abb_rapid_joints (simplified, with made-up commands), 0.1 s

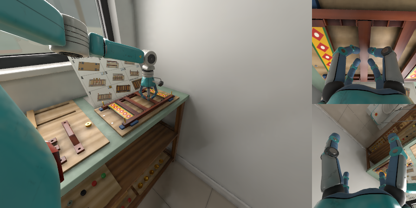R joints 92 30 -51 85 94 -113 -14, 444 -61 394, 0 0 -100, 0 100 0, 126, tips 0 -73 123, 72 0 123, 0 72 123, -72 0 123. L joints 48 55 -55 63 -106 76 -119, 517 454 41, -1 2 -100, -69 -72 -1, 29, tips 0 21 122, 21 0 122, 0 -21 123, -22 0 123. Torso joints 535. Base. Head 42 32. Camera 143 60 331, 63 57 -53, 67 -74 0
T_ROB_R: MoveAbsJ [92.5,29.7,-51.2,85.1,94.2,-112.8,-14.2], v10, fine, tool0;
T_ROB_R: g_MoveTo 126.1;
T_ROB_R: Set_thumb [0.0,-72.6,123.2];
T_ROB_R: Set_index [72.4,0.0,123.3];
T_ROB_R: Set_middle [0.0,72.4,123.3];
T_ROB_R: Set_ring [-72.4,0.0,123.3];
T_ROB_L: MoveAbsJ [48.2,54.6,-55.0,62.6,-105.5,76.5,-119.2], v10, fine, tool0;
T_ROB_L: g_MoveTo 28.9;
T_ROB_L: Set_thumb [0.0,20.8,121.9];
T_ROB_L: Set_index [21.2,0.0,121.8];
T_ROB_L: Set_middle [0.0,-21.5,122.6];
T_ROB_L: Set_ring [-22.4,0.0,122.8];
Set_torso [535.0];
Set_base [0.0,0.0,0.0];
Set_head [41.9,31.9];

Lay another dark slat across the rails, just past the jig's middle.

T_ROB_R: MoveAbsJ [92.5,29.7,-51.1,85.2,94.2,-112.8,-14.2], v10, fine, tool0;
T_ROB_L: MoveAbsJ [47.8,55.0,-54.8,63.4,-105.1,76.3,-119.1], v40, fine, tool0;
T_ROB_L: g_MoveTo 13.9;
T_ROB_L: Set_thumb [0.0,14.4,119.4];
T_ROB_L: Set_index [10.7,0.0,117.2];
T_ROB_L: Set_middle [0.0,-7.5,116.5];
T_ROB_L: Set_ring [-8.9,0.0,117.2];
Set_base [0.1,0.0,0.0];
